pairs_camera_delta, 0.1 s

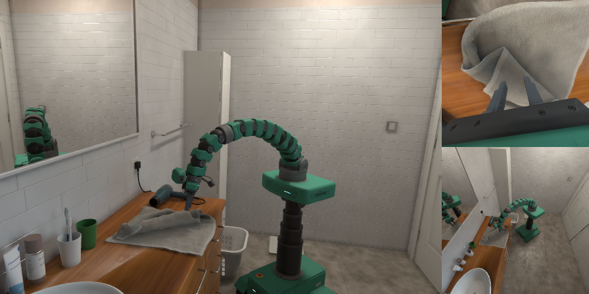R -149 272 1306, -22 97 9, -8 8 -99, 36. Camera 799, 3 -98 -20

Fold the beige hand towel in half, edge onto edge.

position x=+5 y=+7 z=-1 rotation rx=+2.3 ry=-8.5 rz=-0.9
